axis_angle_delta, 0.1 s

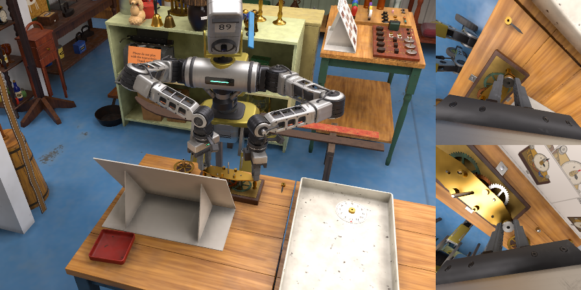R 416 1 94, 0 0 -100, 79 -62 0, 22. L 434 191 93, 0 0 -100, 95 32 0, 22. Base. Camera 1556 278 1049, -79 -16 -59, -19 98 0

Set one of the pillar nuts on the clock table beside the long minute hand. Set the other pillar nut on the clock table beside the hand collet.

right position: -0.1 0.0 0.0; rotation: 0.00 0.00 1.00 29.0; gripper: 0.0
left position: 0.0 0.0 0.0; rotation: 0.00 0.00 1.00 28.5; gripper: 0.0
base: 0.0 0.0 0.0
